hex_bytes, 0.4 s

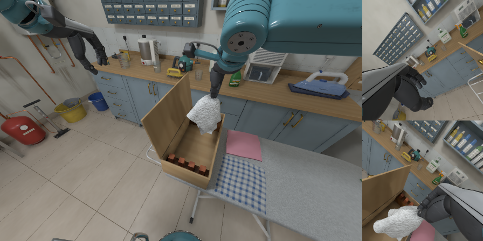R 104 212 355, -8 100 3, 32 0 95, 0, tips 12 45 122, 17 57 126, 4 49 123. L -256 130 389, 3 98 20, -9 20 -98, 36, tips 15 -21 124, 21 -72 126, 4 -72 125. Base. Head 6 43. Camera 1397, 0 68 73, 100 0 0

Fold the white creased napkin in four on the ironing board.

800800800800800800FF98008008008008008008008008008008008008008008009F6800800800800800800800800800800800800800800
